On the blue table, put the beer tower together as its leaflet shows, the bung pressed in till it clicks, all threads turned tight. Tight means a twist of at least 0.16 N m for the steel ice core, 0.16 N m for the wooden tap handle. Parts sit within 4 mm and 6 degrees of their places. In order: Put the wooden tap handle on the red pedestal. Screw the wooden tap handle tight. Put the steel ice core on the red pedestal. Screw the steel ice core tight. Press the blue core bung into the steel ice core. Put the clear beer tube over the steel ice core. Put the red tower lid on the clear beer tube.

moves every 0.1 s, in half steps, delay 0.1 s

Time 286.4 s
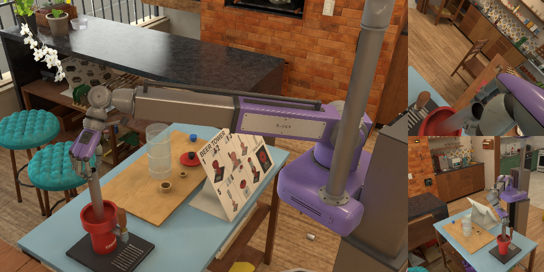C533 R416688493500600500458500409026t515526622i521567623m504567623r487561619l472563608e449641521

R501496502501592502500
R501496502501596502500
R501496502501598502500
R499496503501598502500
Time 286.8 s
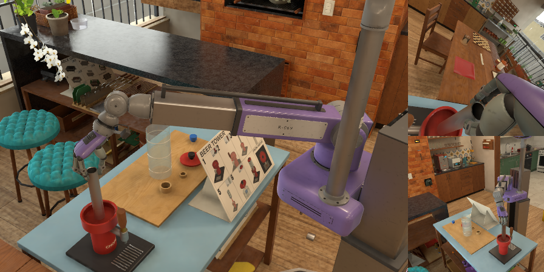C533 R415688493501600500411501454026t515526622i521567623m504568623r487561619l472563608e463641512

R501496502501598502500
R501496502503596501500
R501496502503596501500
R501496502503598501500
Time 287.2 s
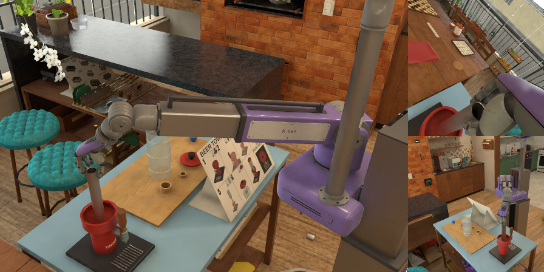C533 R415688493501600499403501526026t515526622i521566623m504567623r487561619l472563608e467641496

R501496502503598501500
R502496503502598499500
R502496503502594499500
R501496502502572499500
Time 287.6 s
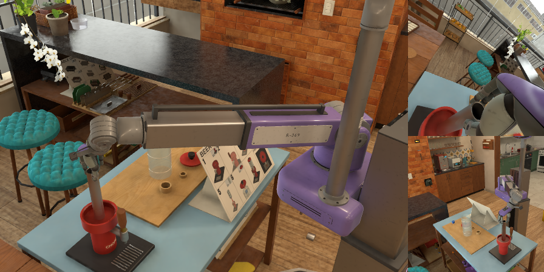C533 R415688493500600499446500584026t515526622i521566623m504567623r487561619l472563608e457641480

R501496502502548499500t501515496i499489498m500493498
Rt501505499i500497499m500497499
R503498501500492500500t501500500i500501500m500501500
R504498500500460500500t501500500r500501500l500501500
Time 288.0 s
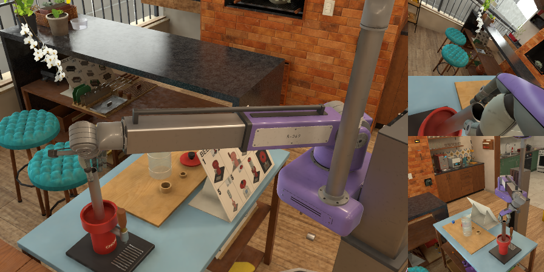C533 R414688493500600500482500598027t514525622i521566623m504568623r487561619l472563608e448641475

R503498498500432500500t500499500i500501500m500501500r500502500l500502500
R503498498500414500500i500501500m500501500
R504498500498406501500t499497500i500502500m500503500r500504500l500504500
R504498500498402501500t500494500i500507500m500506500r500509500l500508500
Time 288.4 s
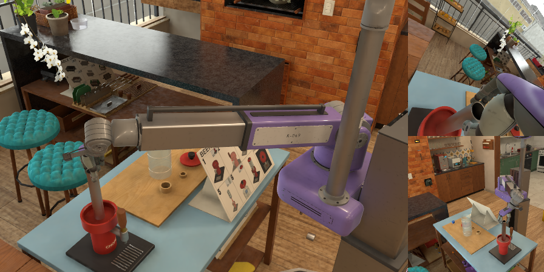C533 R415688493501600500441500581031t515523622i521569623m504569623r487562619l472565608e458641480

R503496501498402501500i500509500m500507500r500513500l500511499
R503496501498402501500i500506500l500512499
R504498502498400501500t500499500r500507500
R504498502497402502500
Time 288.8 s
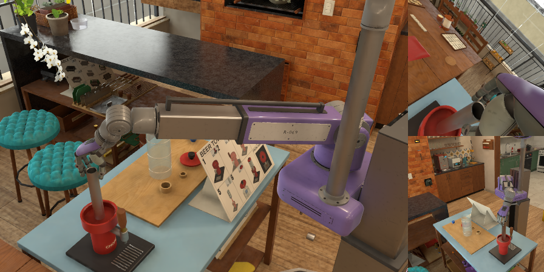C533 R415688493501600501402501521044t515518622i521577623m504576623r487574620l472575608e467641496

R502496503497402502500
R502496503497402502500
R502498503498402501500
R502498503498402501500
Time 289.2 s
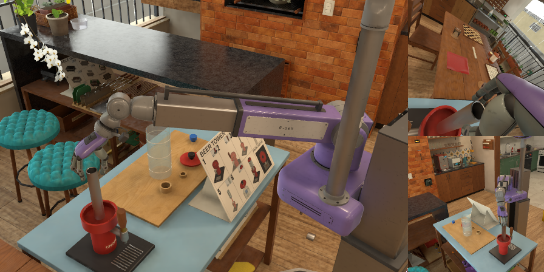C533 R416688493501600501413501450044t515518622i521577623m504577623r487577620l472579607e463641512

R502496503497406499500t500504500i500497500m500497500r500498500l500498500
R500496504497426499500t500507500i500493500m500494500r500494500l500495501
R501496502497452499500t500510500i500490500m500491500r500491500l500492501
R501496502497480499500t500511500m500492500r500489500l500490501
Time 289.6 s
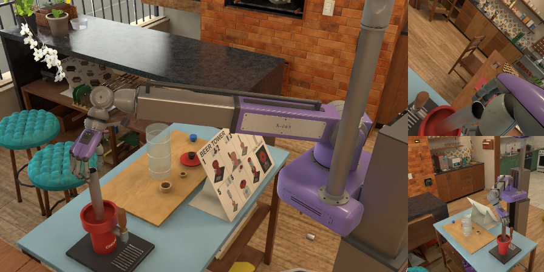C533 R416688493500600501462501408039t515521622i521574623m504574623r487575620l472577607e448641521

R501496502497504499500t500505500i500493500m500494500r500494500l500494500
R503498501500534500500t500502499i499496499m500498499r500495500l500496500
R502498499500560500500t501510496i499491498m500496498r500496500l500495500
R502498499500580500500t502519493i499488497m501494497
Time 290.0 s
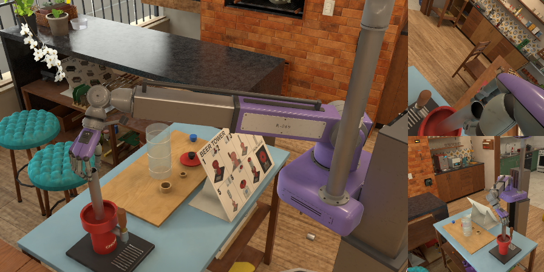C533 R416688493500600500460500408029t515525623i522569624m504569624r487565620l472568608e448641521

R500498500501592502500t503525491i499486497m501493498
R502498499501596502500i499486497
R500498500501598502500i499485497m500493498l500499500
R500498500501598502500t503522492
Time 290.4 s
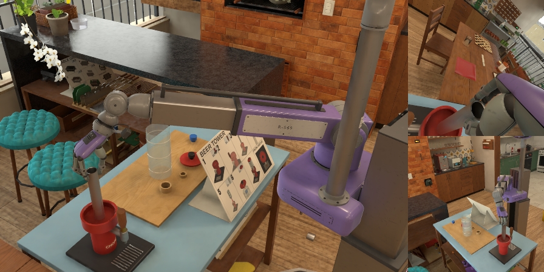C533 R416688493501600500413501451027t515527622i521568623m504569623r487562620l472564608e463642513

R500498500501598502500
R500498500501598502500
R498498501503596501500
R498498501503598501500
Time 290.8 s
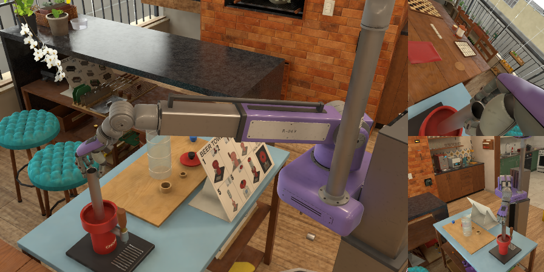C533 R415688493501600499402501522027t515527622i522568623m504568623r487562620l472563608e468642497

R498496501503598501500
R499496503502598499500
R499496503502596499500
R499496503502576499500
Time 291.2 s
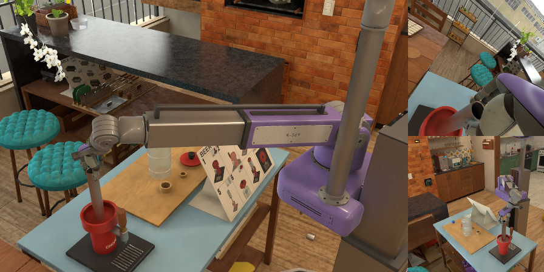C533 R415688493500600499442501582027t515526622i522568623m504568623r487562620l472563608e458641481

R499496503502550499500t503518495i499489498m500495499
R501496502502520499500t501506499i500497500m500498500
R501498502502494499500t501500500i500501500m500501500
R503498501502462499500t501500500r500501500l500501500
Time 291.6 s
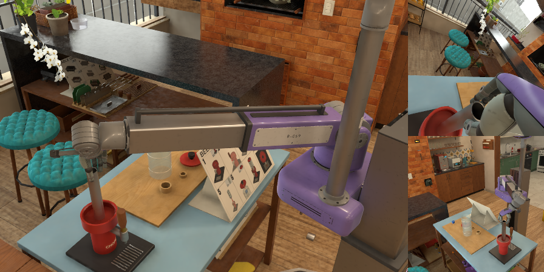C533 R415688493499600500478500598028t514526622i522568623m503569623r487562620l472563608e449641475

R502498499499434498500t501500500i500501500r500502500l500502500
R503498501499416498500t500500499i500501500m500501500
R504498500500406500500t500497500i500503500m500503500r500504500l500504500
R504498500499404503500t499494499i500507499m500506499r500508500l500508500
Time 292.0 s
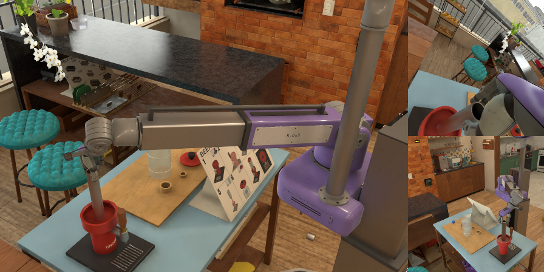C533 R415688493501600500439501579031t515524622i522569624m503570623r487564620l472565608e458641481

R504498502498404501500t500493500i500508500m500508500r500510500l500512499
R504498502498404501500t500496500i499506499m500505500r500511500l500512499
R504498502498404501500
R504498502498404501500i499500500l500503499
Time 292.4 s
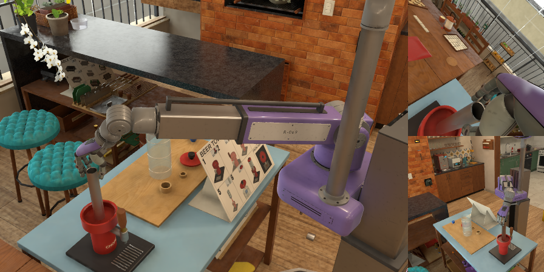C533 R415689493501600501402501519044t515518622i522577623m503577623r487574620l472576607e467642496

R504496502497404502500
R504496502496404500500
R502498503497402499500l501498500
R502498503497402499500l501498501
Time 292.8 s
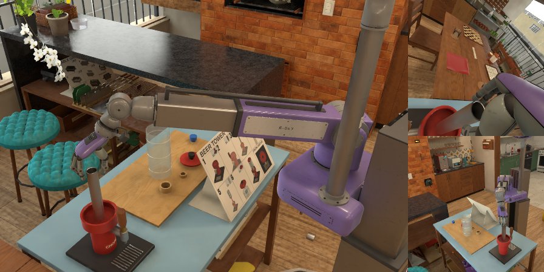C533 R416688493500600501414501450045t515518622i521577623m503577623r487578620l472579607e463642512

R502498503497408499500t500503500i500493500m501498500r500498500l500490501
R502496503497428499500t500506500i500489500m501494500r500494500l500488501
R501496502497452499500t500509500i500489500m500491500r500491500l500491500
R503496501499476498500t500511500i500492500m500489500r500489500l500495500
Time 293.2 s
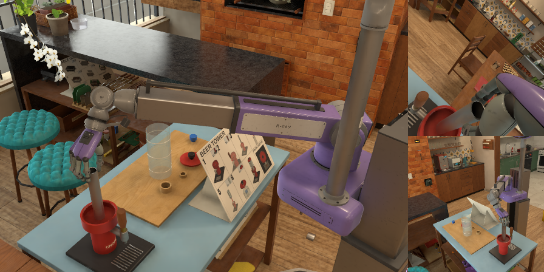C533 R416688493499600501462500408038t515520622i521571624m504575623r487576620l472571608e448641521

Rt500502499m500500499r500494500
Rt501507497i500490498m500502499r500495500
Rt502515494i500486497m500500498
Rt502520493i500484496m500496498
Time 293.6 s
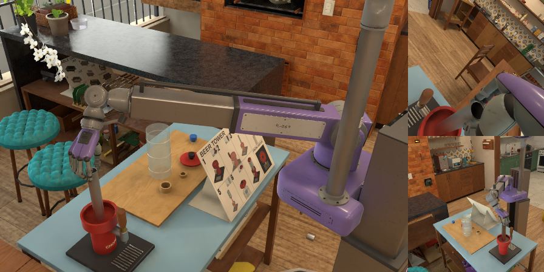C533 R415688493500600500472500404030t515524622i521569623m504570623r487566620l472566608e445641522

R504498502500504500500
R503498501500512500500t502519494i499481496m500495499r500497500l500497500
R502496499500534500500
R502496499500558500500
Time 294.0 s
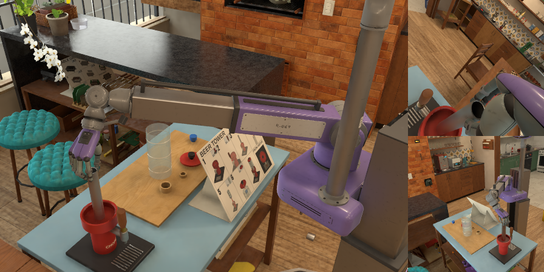C533 R416689493500600500468500405027t514527621i522568623m504569621r487564620l472565608e446641522

R503498501501578502500t504520494m500497500
R503498501501592502500
R503498501501598502500
R501498502501598502500t506521493i498483496
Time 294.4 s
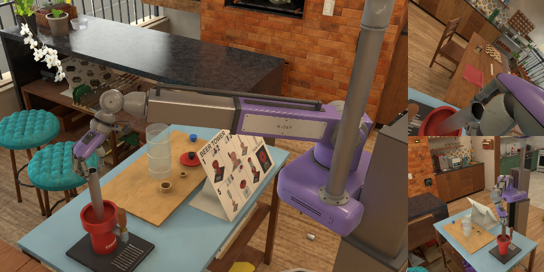C533 R415688493501600500423501436027t513526621i522566623m504568622r487561620l472563608e459642516

R500498500501598502500
R502498499501596502500
R502498499501596502500
R500498500503598501500
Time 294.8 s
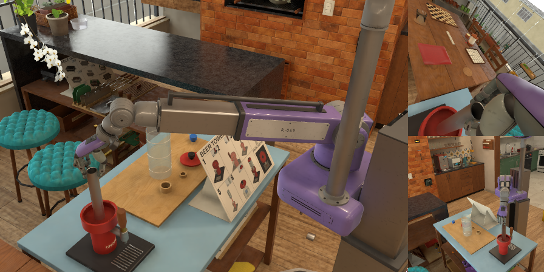C533 R415688493501600499400501504027t514525621i521567623m504567622r487561620l472563608e468642501

R500498500503598501500
R500498500503598501500
R501498502502600499500
R501496502502594499500
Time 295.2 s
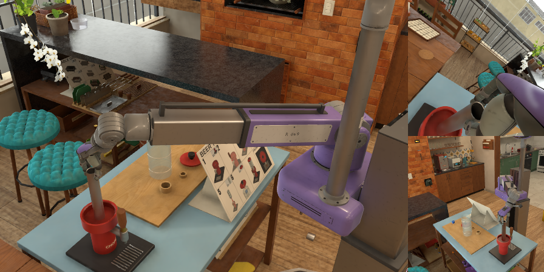C533 R415689493500600499429500570027t514525622i521566623m504567622r487561620l472563608e462642484

R500496500502574499500
R500498500502550499500t504517495i500488497
R502498499502520499500t502506499i500496500m500499500
R502498499502492499500t501500500i500501500m500501500
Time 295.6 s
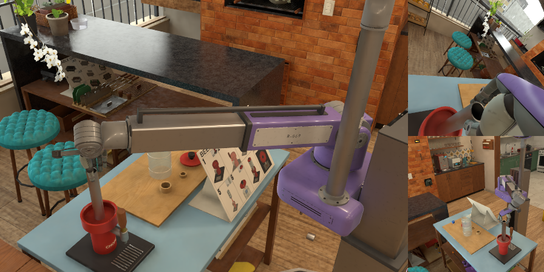C533 R415689493499600500477500597027t513525622i521566623m504567622r487561620l472563608e449641475

R502498499500460500500t501499500r500501500l500501500
R502498499499434498500i500501500m500501500r500502500l500502500
R504498500500416500500t500499500m500501500
R504498500500408500500t499497500i500503500m500503500r500504500l500504500
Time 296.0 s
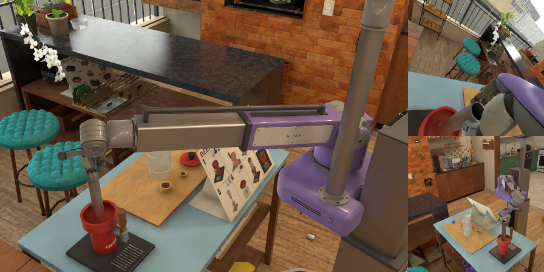C533 R414689493500600500453500588030t515523622i521569624m504569623r487562620l472564608e455641478

R504498500500404500500t500494500i500510500m500507500r500508500l500509500
R503498501498404501500t500494500i500511499m500508500r500513500l500511500
R506498501498404501500t501497500i500506499l501509500
R506496501498404501500i500501499m500502500r500507500l500507499
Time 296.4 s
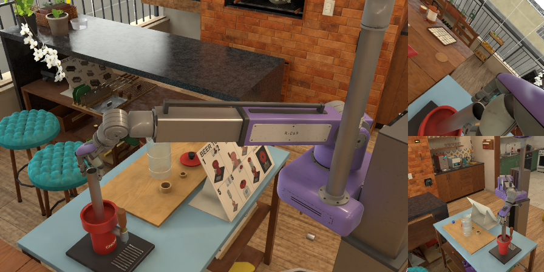C533 R415689493501600501407501536042t514519622i521577624m504575623r487570620l472572608e466642492

R504496502497404502500
R503498505497404502500i500499500
R503498505497404499500
R502498503497404499500
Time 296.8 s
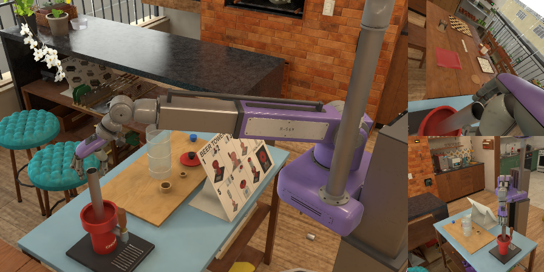C533 R415689493500600501406500466045t515518622i521578623m504577623r487577620l472579607e465642509

R502498503497404499500
R502498503497408499500t500502500i500498500m500499500r500497500l500498500
R502496503497428499500t500505500i500495500m500495500r500494500l500495501
R503496501499452498500t500509500i500492500m500492500r500491500l500492501
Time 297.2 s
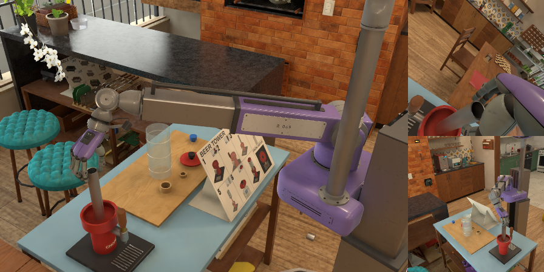C533 R416689493499600501451500413044t515518622i521577623m504577623r487577620l472579607e452642520

Rt500511500i500490500m500490500r500494500l500490501
R503498501499504498500t500501500i500497500m501500500l500495500
R503498501499532498500t501507498i500497500m501500500r500498500
R503498501500558500500t502516495i500493499m501498499
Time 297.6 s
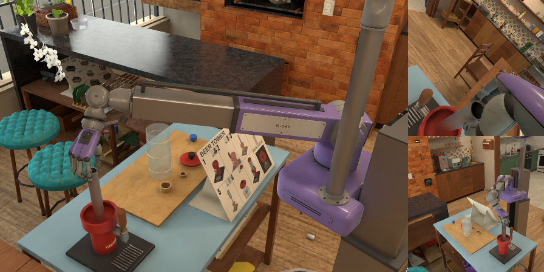C533 R416688493500600500468500405030t515525622i521570623m504569623r487569620l472569608e446641522

R502498499500580500500t502521492i499490497m500495498
R502498499500592500500t503519493i499490497
R501496497501596502500t503521493i499486497m500493498r500497500l500497500
R499496498501598502500l500496500
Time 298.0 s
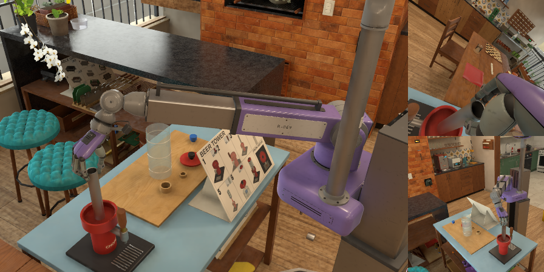C533 R416689493501600500423501436027t515528621i521570623m504570622r487567620l472569608e459642516

R499496498501598502500r500497500
R499496498502598503500m500494499
R499496498504598502500
R497496499503598501500
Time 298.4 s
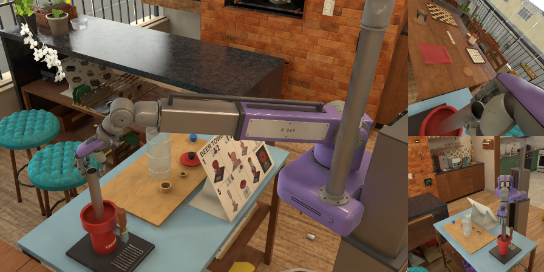C533 R415689493501600499400501505027t514527621i521569623m504569622r487564620l472566608e468642501

R498496501501598502500
R498496501503598501500
R497498502502598499500
R498496504502596499500
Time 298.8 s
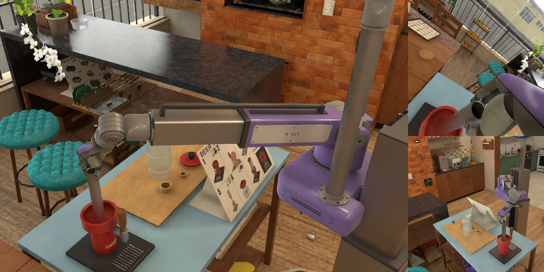C533 R415689493500600499428501570026t514527621i521568623m504568623r487564620l472566608e462642484

R499496503502574499500t506522492
R499496503502550499500t504517495i499491498m500496499
R499496503502520499500t501506499i500497500m500498500
R501498502502494499500t499500500i500501500m500501500
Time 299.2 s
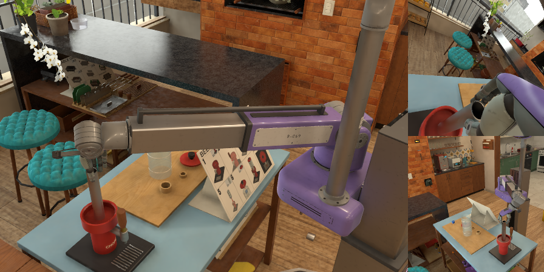C533 R415689493500600499476501597027t514527621i521568623m504569623r487564620l472566608e449641475

R501498502500462500500t500499500r500501500l500501500
R501498502500434500500i500501500m500501500r500502500l500502500
R503498501500416500500t500500499i500501500m500501500
R504498500500406500500t499498499i500503500m500503500r500504500l500504500
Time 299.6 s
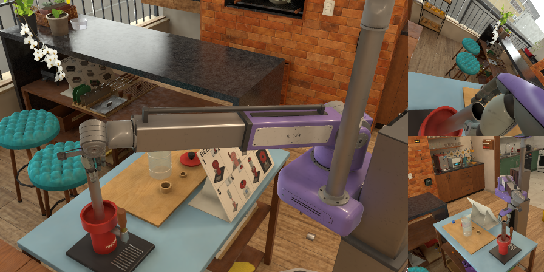C533 R414689493500600500453500588031t514524622i521570623m504570623r487565620l472566608e455642478

R506498501500404500500t500494500i500506500m500507500r500508500l501507499
R504498502498404501500t500492500i500506500r500510500l501509499
R503496501498404501500t501495501r500509500l500510499
R506496501498404501500t501498500
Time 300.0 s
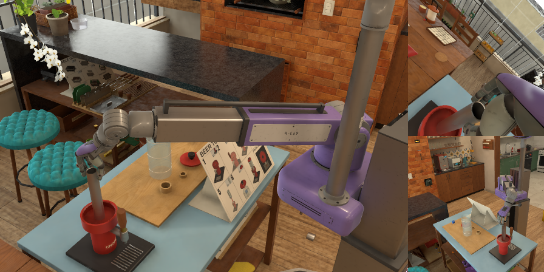C533 R415689493501600500407501537041t514519622i521575623m504576623r487572620l473573608e466642492

R504498502497404502500t501501500
R502498503497404502500t501501500l500501500
R503498505498404501500
R505498504497402499500
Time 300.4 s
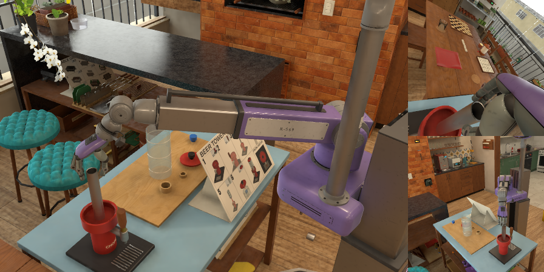C533 R415689493500600501406501466044t515518622i521577623m504577623r487577620l472580607e465642509

R504496502497402499500
R501496502497408499500t500502500i500497500m500498500r500497500l500498500
R502496503497428499500t500505500i500494500m500494500r500494500l500495501
R502498503497452499500t500509500i500491500m500491500r500491500l500492501
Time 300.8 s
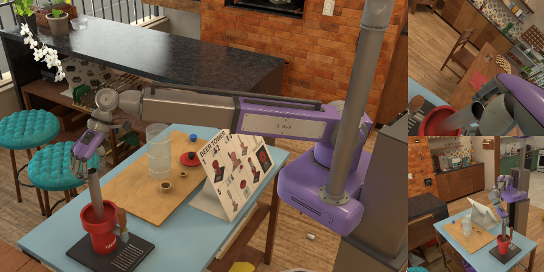C533 R416689493500600501451501413043t515518622i521576623m504577623r487577620l472579607e451642520

R501498502499476498500t500511500m500489500l500490501
R503496501499492498500t500509500i500493500m500494500r500494500l500494500
R503496501t500500499i500496500m501499500r500494500l500496500
Rt501508497i499492498m501498498r500494500l500495500
